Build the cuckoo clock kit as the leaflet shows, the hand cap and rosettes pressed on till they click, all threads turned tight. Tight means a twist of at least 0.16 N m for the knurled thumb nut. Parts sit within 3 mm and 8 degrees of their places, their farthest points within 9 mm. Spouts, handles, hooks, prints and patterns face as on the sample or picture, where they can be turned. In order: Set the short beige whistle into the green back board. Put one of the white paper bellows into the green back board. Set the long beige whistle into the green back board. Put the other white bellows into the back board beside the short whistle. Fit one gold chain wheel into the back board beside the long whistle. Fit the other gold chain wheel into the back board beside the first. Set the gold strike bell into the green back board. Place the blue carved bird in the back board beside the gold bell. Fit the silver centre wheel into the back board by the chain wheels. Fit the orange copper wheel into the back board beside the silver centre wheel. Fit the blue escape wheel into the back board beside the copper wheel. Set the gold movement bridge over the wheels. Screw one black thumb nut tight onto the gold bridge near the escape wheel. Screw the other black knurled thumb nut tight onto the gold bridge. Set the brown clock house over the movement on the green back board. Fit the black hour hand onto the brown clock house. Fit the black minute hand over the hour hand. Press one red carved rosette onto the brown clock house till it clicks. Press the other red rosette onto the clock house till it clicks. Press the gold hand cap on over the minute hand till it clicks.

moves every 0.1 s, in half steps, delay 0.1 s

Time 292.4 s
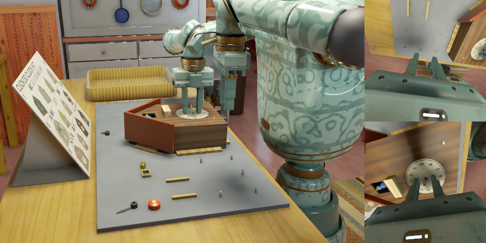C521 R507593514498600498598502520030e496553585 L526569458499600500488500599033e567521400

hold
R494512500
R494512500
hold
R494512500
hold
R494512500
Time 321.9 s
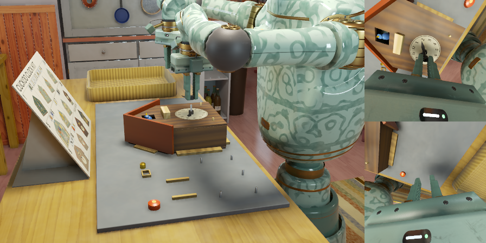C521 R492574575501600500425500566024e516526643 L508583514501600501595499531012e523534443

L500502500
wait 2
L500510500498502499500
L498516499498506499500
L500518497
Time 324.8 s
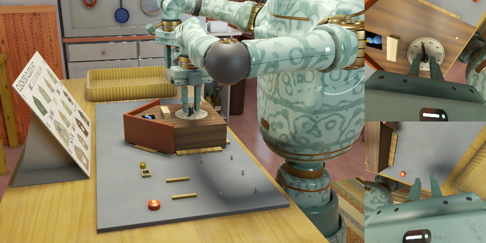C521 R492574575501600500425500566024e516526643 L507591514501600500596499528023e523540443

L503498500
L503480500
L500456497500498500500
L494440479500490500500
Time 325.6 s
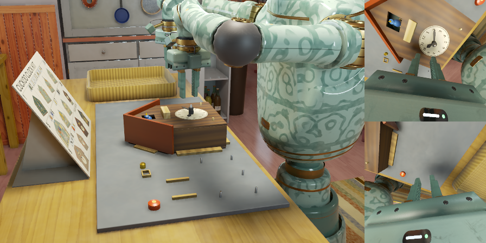C521 R493574575501600500425500566024e516526643 L505578504500600500590500543026e526529436

L480516415500462500504
L480516415500462500500
L480516415498464499500
L480516415498464499500
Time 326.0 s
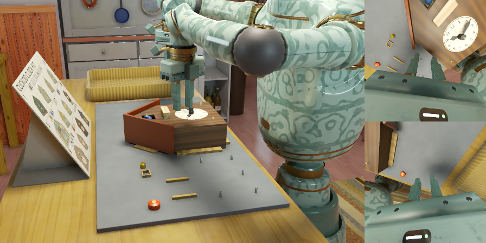C521 R493574575501600500425500566024e516526643 L500581483501600501573499569030e536531421

L479516417499464502504
L479516417499462502500
L482516416500462500500
L482516416500464500500
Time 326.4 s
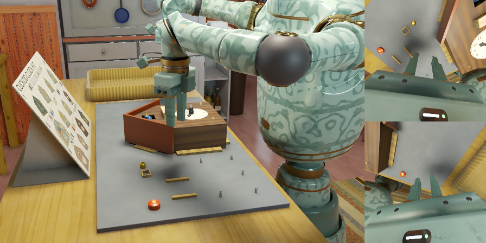C521 R492574575501600500425500566024e516526643 L495584465501600501551499586034e544533412

L480516415500464500504
L479516417497464500500
L479516417497464500500
L482516416499462502500
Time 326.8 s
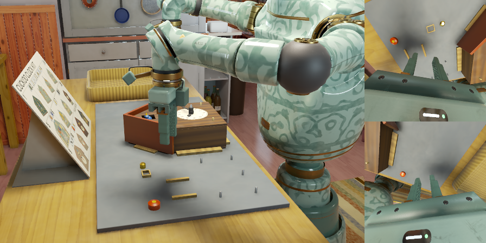C521 R492574575501600500425500566024e516526643 L491587447501600500526500597038e551535407

L482514416500462500504
L479516417500464500500
L481524421499466502500e512502492
L485542435499472502500
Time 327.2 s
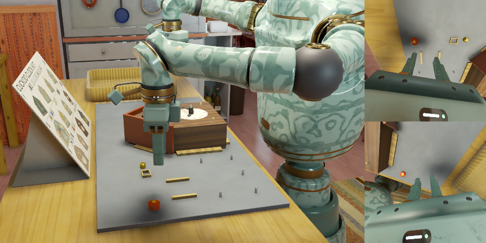C521 R492574575501600500425500566024e516526643 L486591430501600501499499600042e554536405

L489556451499478502500
L495554475500488500500
L498540493
L500528500
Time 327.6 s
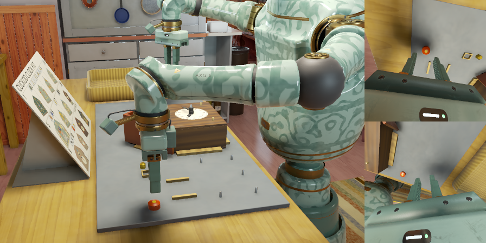C521 R492574575501600500425500566024e516526643 L485600423501600501489499599042e554540404

L502518501
L502510501
L500506500
hold
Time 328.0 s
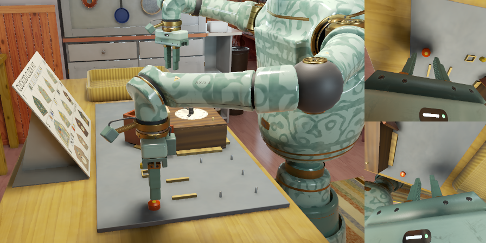C521 R492574575501600500425500566024e516526643 L485603423501600500489500599042e554542405

hold
hold
L500516503
L499530504
L499536504
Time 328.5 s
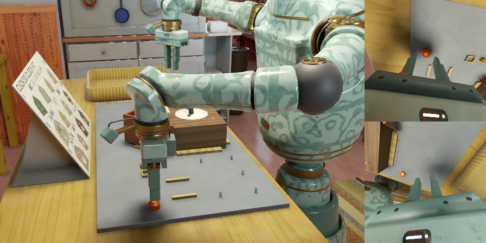C521 R492574575501600500425500566024e516526643 L484604423500600501489499599042e554542405

L499534502
L500526500
L502518501
hold
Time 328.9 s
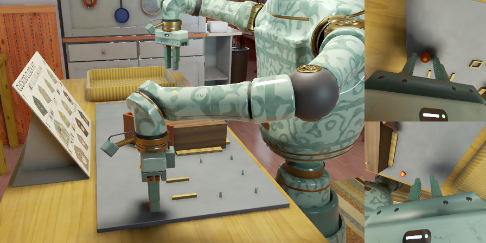C521 R492574575501600500425500566024e516526643 L484611424501600501489500599042e553546406

L500504500
L501502498
L501502498500500500460
L501502498500500500460
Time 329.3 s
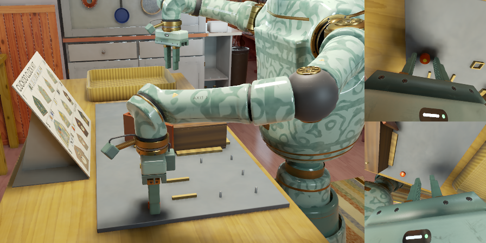C521 R492574575501600500425500566024e516526643 L484612424500600501489499599042e553546406

L502502501500500500463
hold
hold
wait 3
L500478500
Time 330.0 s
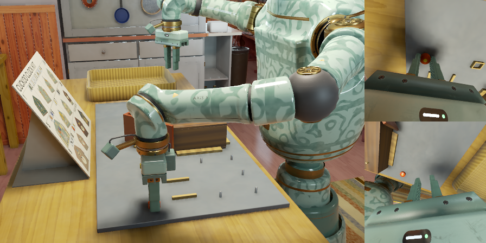C521 R492574575501600500425500566024e516526643 L484612424500600501489499599024e553546406

L503452503
L512430520
L522424542
L532440567e508458494
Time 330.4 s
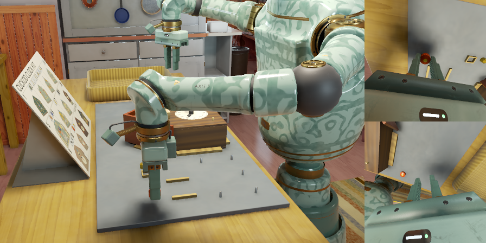C521 R492574575501600500425500566024e516526643 L486601427500600500489500599024e555540404

L542462586
L548474595
L549476600500500500500
L548476598
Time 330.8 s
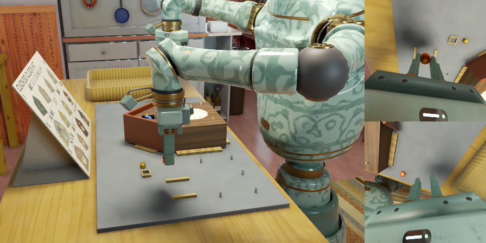C521 R492574575501600500425500566024e516526643 L494592444500600500489500599024e555534404

L549476600
L551476598
L549476600
L549476600
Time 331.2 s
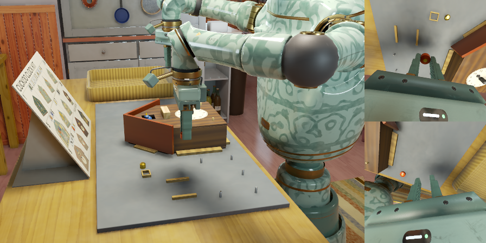C521 R492574575501600500425500566024e516526643 L505586465500600499489501599024e549529409

L549476600
L551476601
L551478598
L550492595503500500500
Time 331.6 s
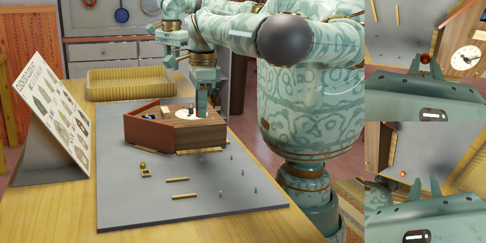C521 R492574575501600500425500566024e516526643 L515581485500600499489501599024e539521419

L546510589
L527530557
L514542527
L505538507
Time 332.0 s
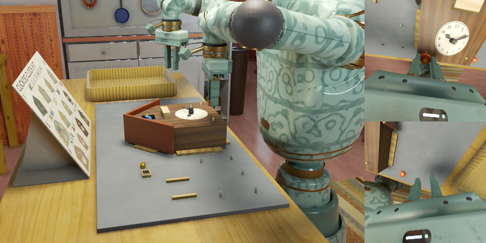C521 R492574575501600500425500566024e516526643 L522584500500600500489500599024e532522429

L503524500
L500512500
L500506500
hold
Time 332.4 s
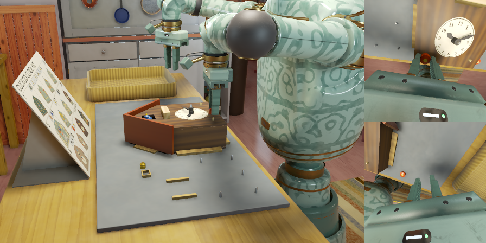C521 R492574575501600500425500566024e516526643 L523588500500600500489500599024e531524429

hold
hold
L500508500498500499500
L498514499
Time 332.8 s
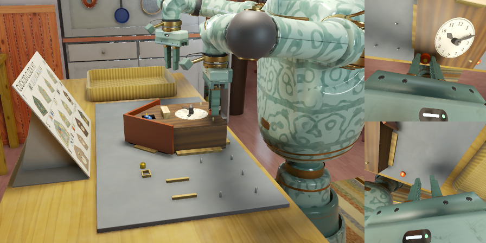C521 R493574575501600500425500566024e516526643 L523588500501600500489500599024e531524429

L501516498
L501516498501498498500
L503516500
L500516500500500500500
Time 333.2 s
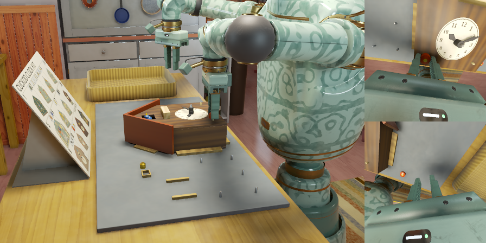C521 R492574575501600500425500566024e516526643 L523591500502600500488500599024e531527429

L500518500
L502518501
L503520500
L503526500
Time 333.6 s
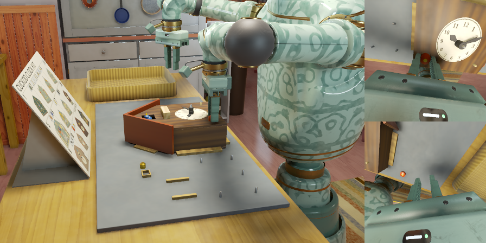C521 R493574575501600500425500566024e516526643 L523593500501600500488500599024e530528429

L501532498
L501536498
hold
hold
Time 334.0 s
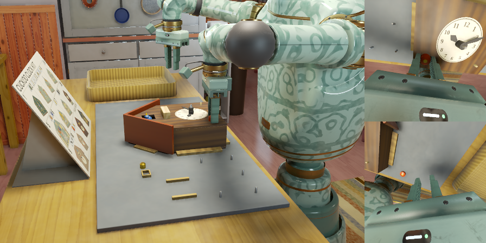C521 R493574575501600500425500566024e516526643 L523594500501600500489500599024e530529429

hold
L501534498
L501536498
L501538498
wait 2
L501524498
L501512498
L503504500
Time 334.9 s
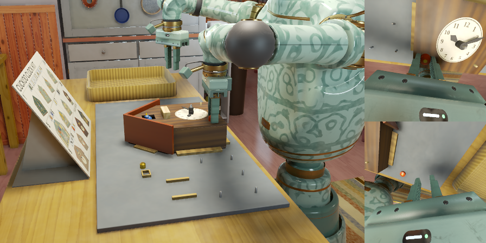C521 R493574575501600500425500566024e516526643 L523594500501600500488500599024e530529429

L503498500
L503496500
hold
hold
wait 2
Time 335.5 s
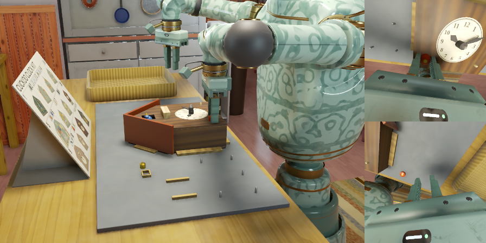C521 R492574575501600500425500566024e516526643 L523594500501600500488500599024e530528429

L501500498
L501502498500500500511
hold
hold
L500502500
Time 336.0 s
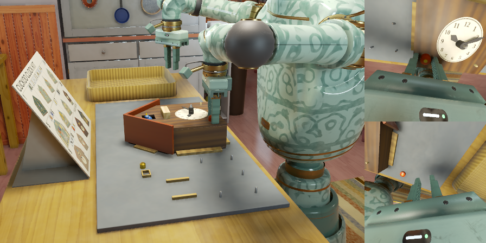C521 R492574575501600500425500566024e516526643 L523594500501600500489500599035e531528429

R497502500 L502498501
R484502497 L502480501
R473502495 L500458506500498500500
R468502494 L499448528500488500500
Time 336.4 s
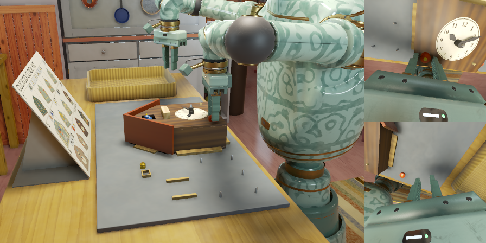C521 R489574575501600500425500566024e514526641 L523589500501600500488500599035e531524429

R471504494 L499450554500478500503
R481504497 L499476575500470500500
L498502585500464500500
L497516590500462500500
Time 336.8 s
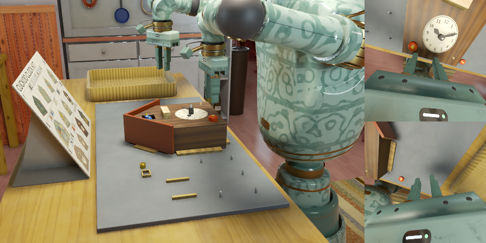C521 R485574574501600500425500566024e513526640 L522583515501600499467501595038e525516444

L496518591502462501500
L497518590502464501500
L497518590502464501503
L497518590502462501500
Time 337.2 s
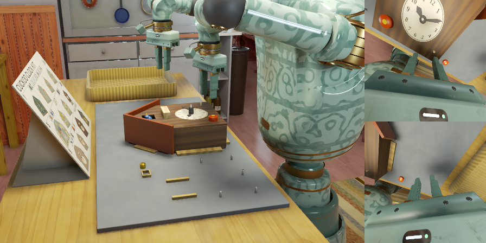C521 R485574574501600500425500566024e513526640 L521586534501600499443501582041e521514464

L497518590503462500500
L497520590503462500500
L497526587502464501503
L499544572502470501500
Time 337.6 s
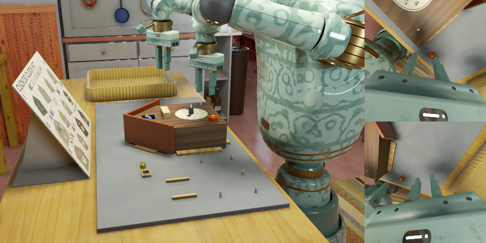C521 R485574574501600500425500566024e513526640 L520590552501600499423501563044e522515483

L497560553502478501500
L498556527502488501500
L499542510
L500528500
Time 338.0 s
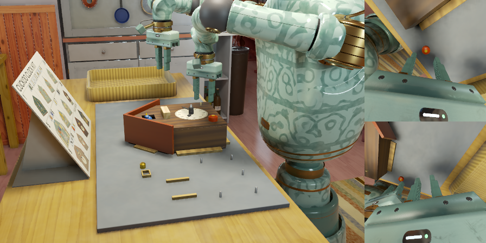C521 R485574574501600500425500566024e513526640 L520600560501600500416501555044e522522492

L501520498500500500500
L500512500e497514495
L500506500e495518493
hold
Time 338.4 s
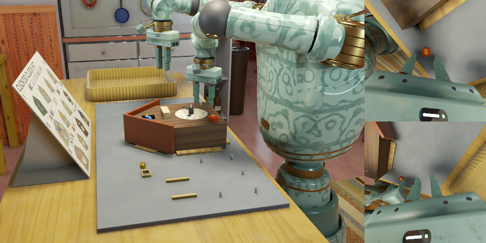C521 R485574574501600500425500566024e513526640 L520603560501600500416501555044e522524492

L501504498
hold
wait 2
L498516499
L497530497
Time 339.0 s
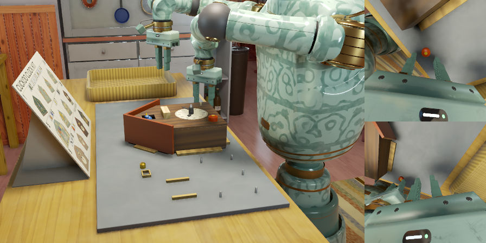C521 R485574574501600500425500566024e513526640 L520603560501600500416501555044e521526491

L498538499
L500534500e497530497
L501526498e497532495
L501518498e498522493
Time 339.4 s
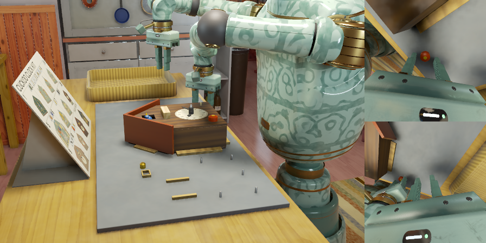C521 R485574574501600500425500566024e513526640 L519610559501600500416501555044e520533491

L500510500e498514499
Le500502497
L500502500
hold
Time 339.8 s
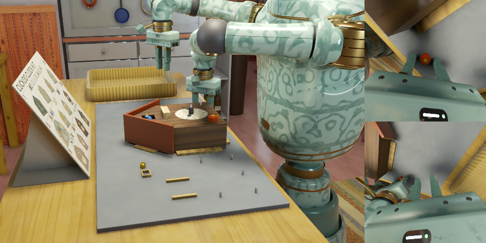C521 R485574574501600500425500566024e513526640 L519612559501600500416501555044e520535491

hold
L500502500500500500460
L500502500500500500460
L503502500500500500475
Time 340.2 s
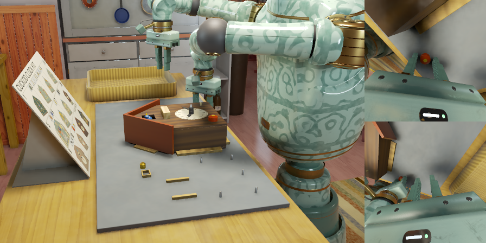C521 R485574574501600500425500566024e513526640 L519612559501600500416501555024e520535491

L503502500
hold
hold
L500478500
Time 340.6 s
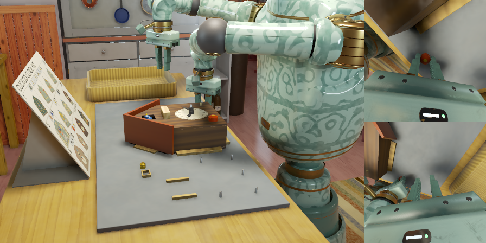C521 R485574574501600500425500566024e513526640 L519612559501600500416501555024e520535491

L500450497
L499426483500496500500
L499414465500494500500
L495420438500490500500
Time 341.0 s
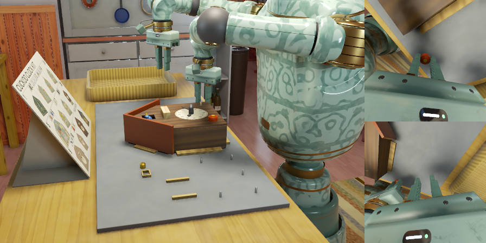C521 R485574574501600500425500566024e513526640 L519598556500600500415500553024e520524486

L491432418498484499500
L490440407498482499500
L491448411498484499500
L495482435498488499500
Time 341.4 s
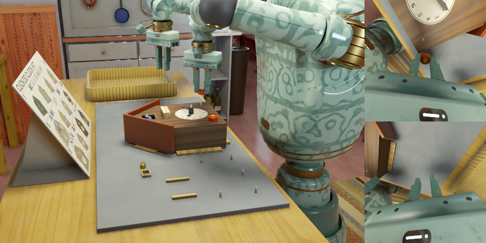C521 R485574574501600500425500566024e513526640 L517584538500600500410500543024e521513468

L497516461498492499500
L499530483
L500522494
L500512500
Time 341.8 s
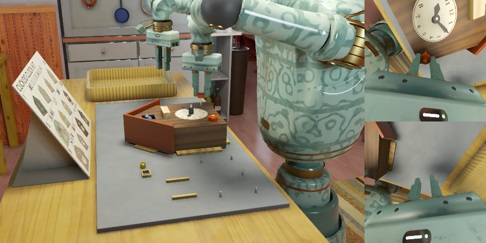C521 R485574574501600500425500566024e513526640 L516587533501600500408501540024e521515463

L502506501
hold
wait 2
L500508497
L498512496502498501500
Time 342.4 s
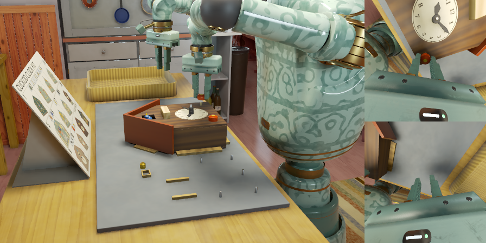C521 R485574574501600500425500566024e513526640 L516588533501600500408501540024e521516463

L498516496
L501518498
L503518500
L500516500
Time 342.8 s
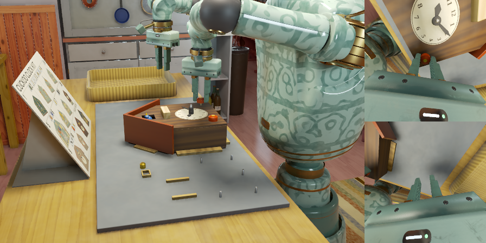C521 R485574574501600500425500566024e513526640 L516591532501600500408500539024e520518463

L500516500
L500516500
L503520500
R500502500 L503524500
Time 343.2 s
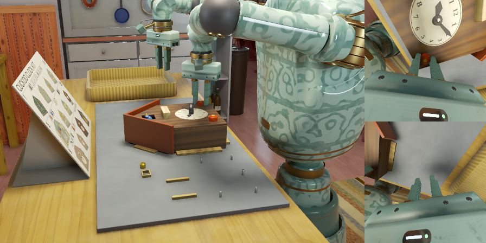C521 R485574574501600500425500566024e513526640 L516593532500600500408500539024e520519463

L501530498
L501536498
hold
hold
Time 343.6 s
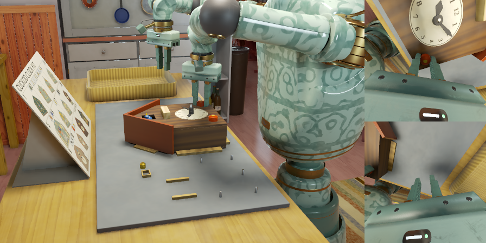C521 R485574574500600500425500566024e513526640 L516594533500600500408500539024e520520463

L501534498
L501536498
L501538498
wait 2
L501524498
L501512498
L501504498
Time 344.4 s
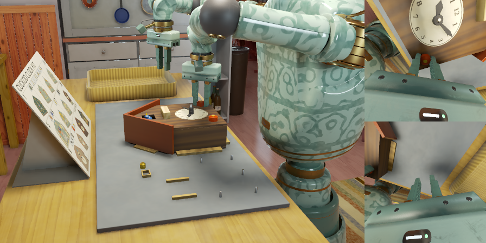C521 R485574574501600500425500566024e513526640 L516594533501600500408500539024e520519463

L501498498
hold
hold
L502498501
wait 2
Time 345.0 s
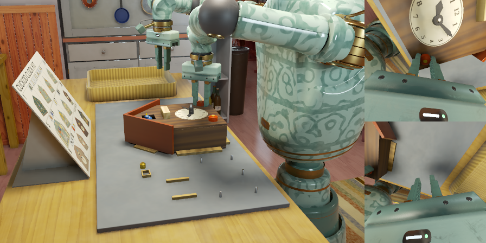C521 R485574574501600500425500566024e513526640 L516594532501600500408501539024e520519463

hold
L501500498
L501502498500500500510
hold
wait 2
